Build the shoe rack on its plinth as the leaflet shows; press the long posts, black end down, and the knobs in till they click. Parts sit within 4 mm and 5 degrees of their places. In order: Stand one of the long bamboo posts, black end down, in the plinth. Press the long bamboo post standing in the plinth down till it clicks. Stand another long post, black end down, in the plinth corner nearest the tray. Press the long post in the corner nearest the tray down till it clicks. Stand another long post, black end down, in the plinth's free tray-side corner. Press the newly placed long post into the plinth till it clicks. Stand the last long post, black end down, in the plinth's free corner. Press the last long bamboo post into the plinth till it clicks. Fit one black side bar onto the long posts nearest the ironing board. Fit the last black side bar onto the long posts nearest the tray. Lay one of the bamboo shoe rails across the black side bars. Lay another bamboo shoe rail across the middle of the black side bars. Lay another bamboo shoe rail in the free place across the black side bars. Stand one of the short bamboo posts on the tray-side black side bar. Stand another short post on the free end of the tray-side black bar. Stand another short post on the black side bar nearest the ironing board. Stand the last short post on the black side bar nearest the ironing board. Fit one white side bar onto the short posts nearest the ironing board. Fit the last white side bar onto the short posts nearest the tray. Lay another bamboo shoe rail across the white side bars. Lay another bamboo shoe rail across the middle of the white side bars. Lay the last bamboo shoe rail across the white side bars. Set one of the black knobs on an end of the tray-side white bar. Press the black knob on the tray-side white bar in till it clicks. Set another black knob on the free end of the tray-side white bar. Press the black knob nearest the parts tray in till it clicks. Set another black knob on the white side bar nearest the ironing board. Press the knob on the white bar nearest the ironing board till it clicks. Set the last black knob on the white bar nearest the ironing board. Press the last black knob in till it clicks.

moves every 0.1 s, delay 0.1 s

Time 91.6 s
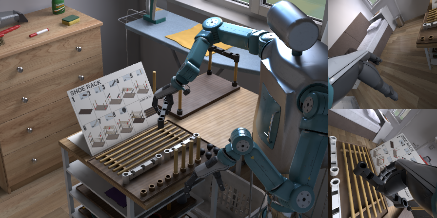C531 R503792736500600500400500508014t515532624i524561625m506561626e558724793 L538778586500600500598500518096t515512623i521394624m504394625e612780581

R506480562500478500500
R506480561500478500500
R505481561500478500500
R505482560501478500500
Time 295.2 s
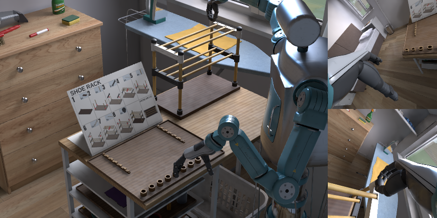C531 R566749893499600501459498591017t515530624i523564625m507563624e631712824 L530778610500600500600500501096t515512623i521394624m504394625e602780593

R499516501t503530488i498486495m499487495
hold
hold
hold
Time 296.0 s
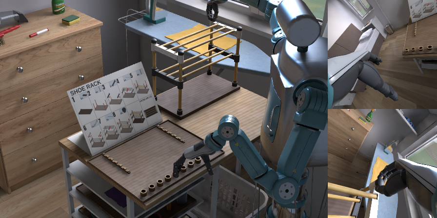C531 R566749893499600500459499591018t515530624i524563625m506562623e631713824 L530778610500600500600500501096t515512623i521394624m504394625e602780593

Rt500499500i499502500m500501500
R500499500t500498500i500502500m500502500
Rt500495500i500505500m500505500
Rm500506501
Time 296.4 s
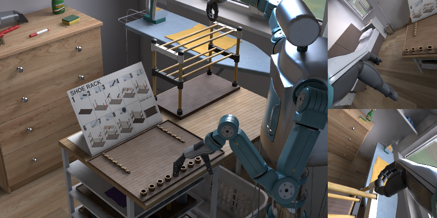C531 R566749893500600500459500591023t514527624i523566625m506565624e630713824 L530778610500600500600500501096t515512623i521394624m504394625e602780593

Rm500504501
R500499500
R500495500t501499500
R500489500t501497500i500503500m500503500
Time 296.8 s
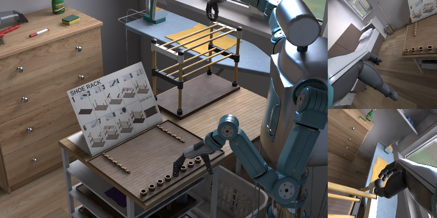C531 R566749893500600500459500591032t514523624i523570625m506570625e630713824 L530778610500600500600500501096t515512623i521394624m504394625e602780593

R500482499t501492500i500509500m500509500
R501476497t500487500i500513500m500513500
R504473490
R508472482
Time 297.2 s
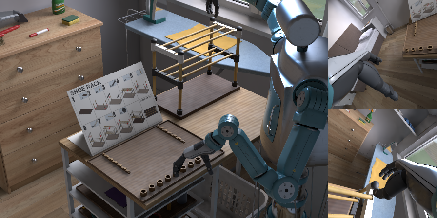C531 R566741893500600500459500591048t515516624i523579625m506579625e628713824 L530778610500600500600500501096t515512623i521394624m504394625e602780593

R513473473e522492499
R516475466e529493497
R517479462
R517483461
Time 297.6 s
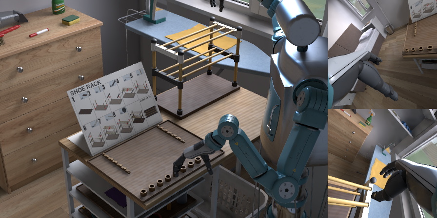C531 R571729882500600501459499591059t515510624i523584625m506584625e637710823 L530778610500600500600500501096t515512623i521394624m504394625e602780593

R515488464
R513493469
R511501476
R508508482
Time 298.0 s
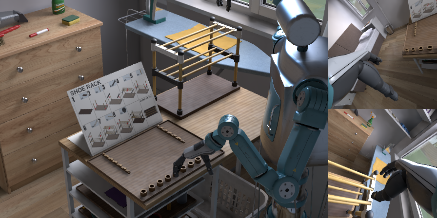C531 R577724866500600501459499591059t515510624i523584625m506584625e649707820 L530778610500600500600500501096t515512623i521394624m504394625e602780593

R504511490
R501511496
R500507499
hold
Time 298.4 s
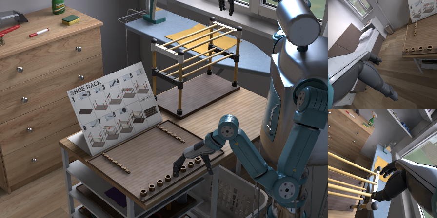C531 R579727861500600500459500591059t515510624i523584625m506584625e654707819 L530778610500600500600500501096t515512623i521394624m504394625e602780593

R500501500
hold
hold
hold
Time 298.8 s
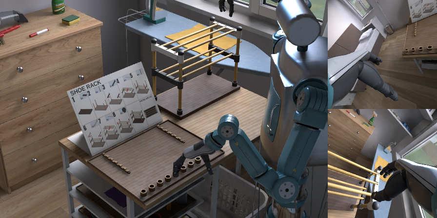C531 R579728861500600500459500591059t515510624i523584625m506584625e655707819 L530778610500600500600500501096t515512623i521394624m504394625e602780593

hold
hold
hold
hold
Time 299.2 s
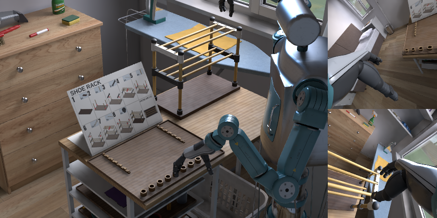C531 R579728861500600500459500591059t515510624i523584625m506584625e655707819 L530778610500600500600500501096t515512623i521394624m504394625e602780593

done
